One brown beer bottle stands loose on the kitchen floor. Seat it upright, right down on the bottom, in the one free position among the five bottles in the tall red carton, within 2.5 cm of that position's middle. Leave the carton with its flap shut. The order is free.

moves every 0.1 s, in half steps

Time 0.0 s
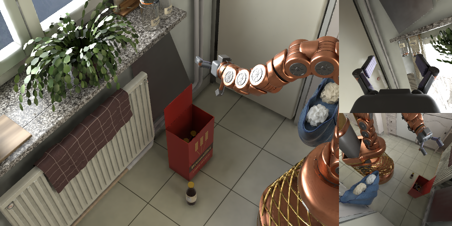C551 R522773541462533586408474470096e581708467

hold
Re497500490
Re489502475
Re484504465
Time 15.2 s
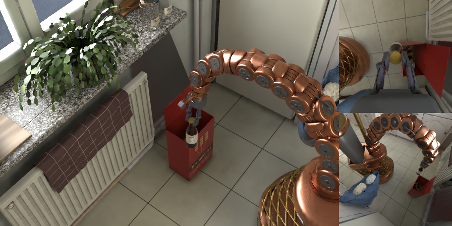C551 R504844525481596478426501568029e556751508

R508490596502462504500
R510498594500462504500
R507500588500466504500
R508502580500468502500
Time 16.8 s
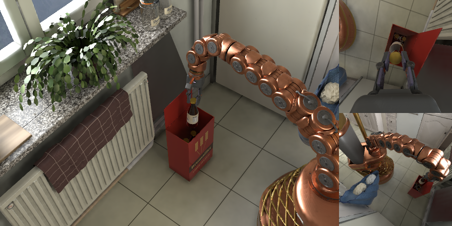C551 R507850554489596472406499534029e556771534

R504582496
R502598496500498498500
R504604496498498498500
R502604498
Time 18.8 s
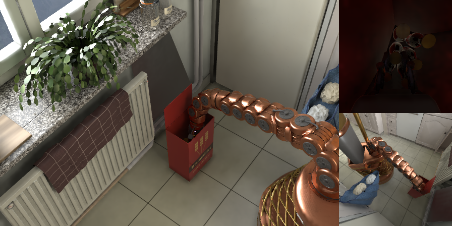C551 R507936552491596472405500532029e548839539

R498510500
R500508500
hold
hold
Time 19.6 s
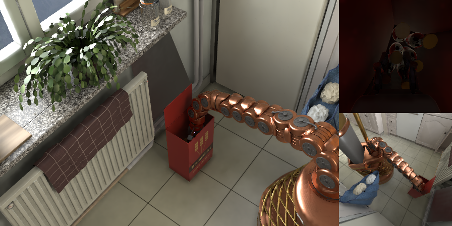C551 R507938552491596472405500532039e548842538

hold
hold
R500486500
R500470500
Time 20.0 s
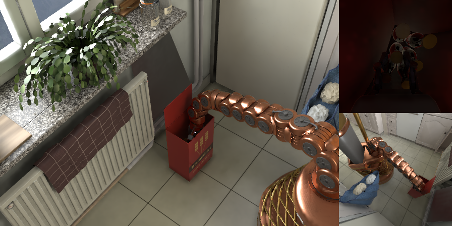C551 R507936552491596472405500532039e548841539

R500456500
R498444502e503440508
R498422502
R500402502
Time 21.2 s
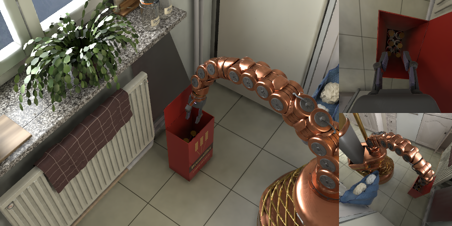C551 R505879555478596484415489551039e553784534

R490416515513534513500
R490420515513534513500
R490420515513534511500
R488420517513534511500
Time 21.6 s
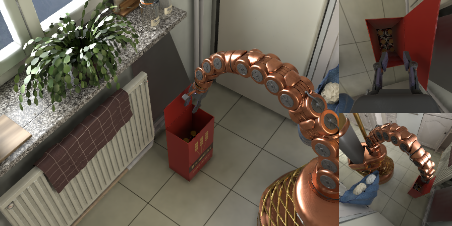C551 R503862558468595500432477569039e559768527

R480424524513534511500
R475430531513534511500
R460442544513534511500
R448450560513534513500
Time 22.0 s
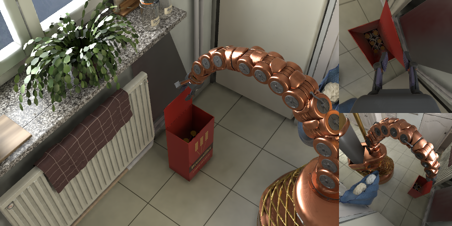C551 R496847566463591518454465581039e559759520

R439468567513528511500
R435486571511522509500
R444514558509516507500
R464538538507512505500
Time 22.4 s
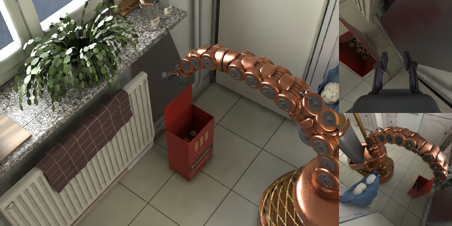C551 R484847579462587530468457585039e552768524

R491552511
R515554490500502502500
R535538470500502502500
R552524454498504500500
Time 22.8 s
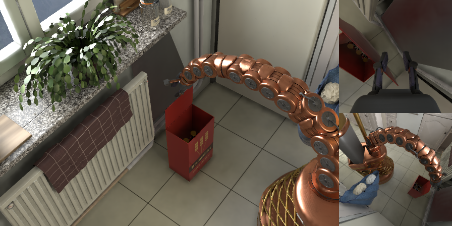C551 R488856576461587531471456585039e551772523

R557516450496504500500
R557522452496506498500
R552534454496506498500
R548540459496506498500
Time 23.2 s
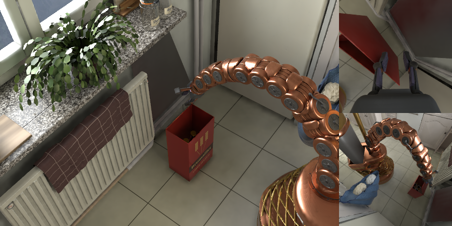C551 R500862566462587531475459588039e556765517

R544552461494506497500
R542556463494506497500
R535560470494508499500
R531564471494508499500
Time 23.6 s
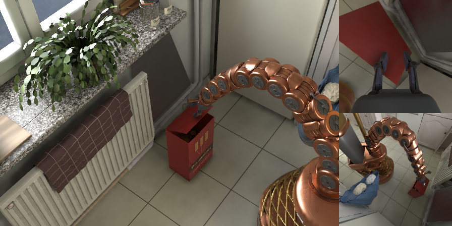C551 R509874559465589529479463591039e557769516

R522564480496506498500
R515560486496504500500
R509552491496504500500
R506536495
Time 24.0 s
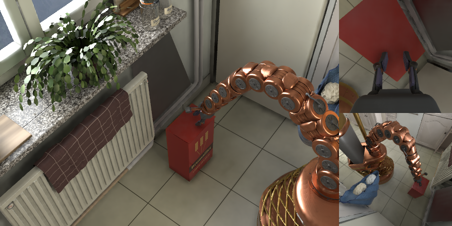C551 R511886556466590528483465592039e557777518

R502510498
R502492498
hold
R500496500
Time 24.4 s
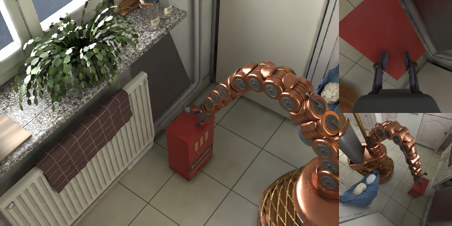C551 R512885556466590528483465592039e557777518

hold
hold
R502484498500502500540
R506464495500502500540
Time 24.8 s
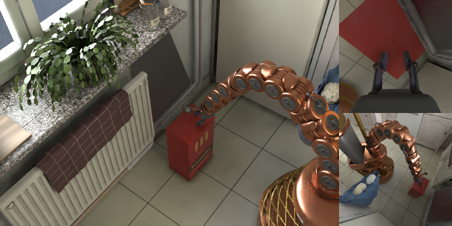C551 R512883555466590528483465592043e557776517

R509440493500500500540
R511426491500500498540
R511414491500500500540
R511416491500500500534
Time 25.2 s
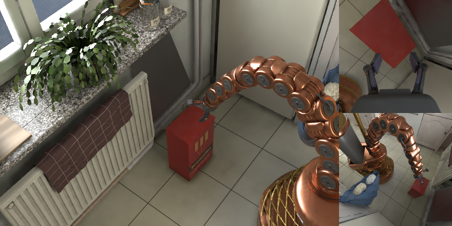C551 R515867553466590528483465592075e561764512

R509434493
R506454495
R504480498
hold
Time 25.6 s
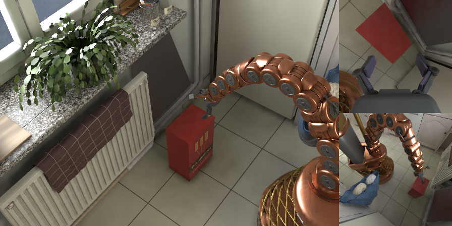C551 R516859552466590528483465592096e564756508

R500498500
hold
hold
hold
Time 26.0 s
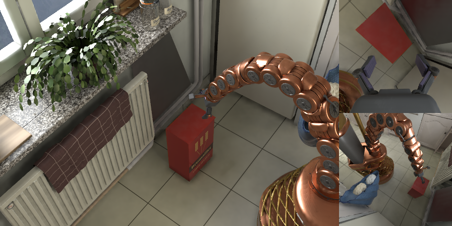C551 R516859552466590528483465592096e564756508

hold
hold
hold
hold
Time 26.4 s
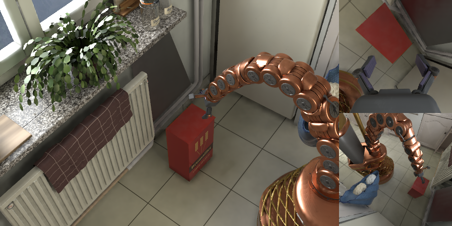C551 R516859552466590528483465592096e564756508

hold
hold
hold
hold
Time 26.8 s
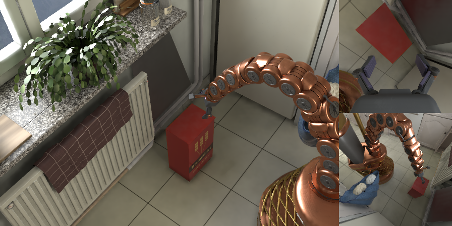C551 R516859552466590528483465592096e564756508

hold
hold
hold
hold
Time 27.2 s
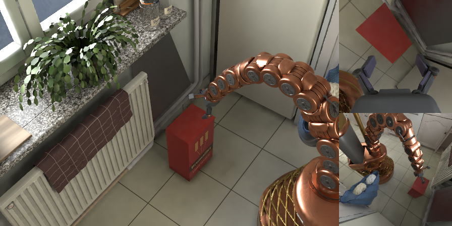C551 R516859552466590528483465592096e564756508

done
